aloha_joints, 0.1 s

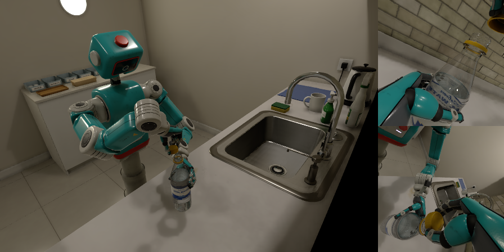R joints 88 17 -42 60 95 -107 -63, 391 -53 254, 11 4 -99, -32 95 1, 26, tips 10 11 82, 16 47 83, 4 47 83, -7 28 38, -14 27 34. L joints 33 23 -52 104 -10 -29 132, 403 -46 131, 32 -94 -14, -95 -32 0, 55, tips 10 1 83, 13 -65 83, 3 -63 84, -9 -64 81, -18 -64 70. Torso joints 434. Camera 800 -386 617, -62 61 -49, 72 69 -6
[0.573, 0.405, -0.906, 1.816, -0.173, -0.501, 2.300, 0.87, 0.010, 0.001, 0.083, 0.013, -0.065, 0.083, 0.003, -0.063, 0.084, -0.009, -0.064, 0.081, -0.018, -0.064, 0.070, 1.535, 0.297, -0.729, 1.054, 1.651, -1.867, -1.107, 0.41, 0.010, 0.011, 0.082, 0.016, 0.047, 0.083, 0.004, 0.047, 0.083, -0.007, 0.028, 0.038, -0.014, 0.027, 0.034, 0.434]

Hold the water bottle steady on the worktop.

[0.539, 0.400, -0.908, 1.809, -0.197, -0.461, 2.294, 0.64, 0.014, -0.044, 0.073, 0.013, -0.037, 0.083, 0.003, -0.052, 0.083, -0.008, -0.055, 0.082, -0.018, -0.065, 0.070, 1.569, 0.234, -0.763, 0.889, 1.639, -1.909, -1.205, 0.18, 0.011, 0.024, 0.080, 0.015, 0.041, 0.082, 0.004, 0.041, 0.081, -0.007, 0.029, 0.037, -0.014, 0.027, 0.034, 0.435]
